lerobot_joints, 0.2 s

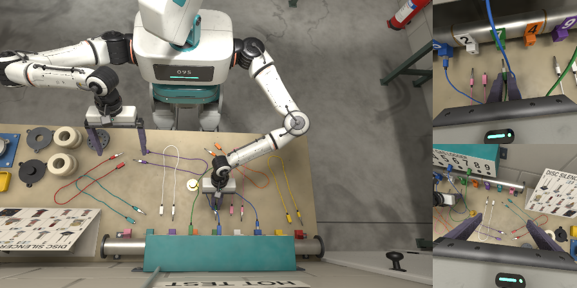R joints 122 53 -84 125 99 -96 72, 415 -197 378, 44 1 -90, 2 -100 0, 128. L joints 85 33 -106 99 54 -63 78, 569 133 71, 48 -1 -88, -2 -100 0, 13. Torso joints 355. Base. Camera 671 28 1214, -32 9 -94, 2 100 9
{"right_j1.pos": 121.7, "right_j2.pos": 53.1, "right_j3.pos": -83.9, "right_j4.pos": 125.1, "right_j5.pos": 98.8, "right_j6.pos": -96.1, "right_j7.pos": 71.9, "right_grip.pos": 100, "left_j1.pos": 85.0, "left_j2.pos": 32.7, "left_j3.pos": -105.8, "left_j4.pos": 98.8, "left_j5.pos": 53.6, "left_j6.pos": -63.5, "left_j7.pos": 77.6, "left_grip.pos": 10, "t1.pos": 355.4, "forward.pos": 0.0, "left.pos": 0.0, "turn_left.pos": 0.0}

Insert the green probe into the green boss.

{"right_j1.pos": 121.7, "right_j2.pos": 53.1, "right_j3.pos": -83.9, "right_j4.pos": 125.1, "right_j5.pos": 98.8, "right_j6.pos": -96.1, "right_j7.pos": 71.9, "right_grip.pos": 100, "left_j1.pos": 84.9, "left_j2.pos": 32.5, "left_j3.pos": -105.7, "left_j4.pos": 98.2, "left_j5.pos": 53.8, "left_j6.pos": -63.4, "left_j7.pos": 77.4, "left_grip.pos": 7, "t1.pos": 355.4, "forward.pos": -0.1, "left.pos": 0.0, "turn_left.pos": 0.0}
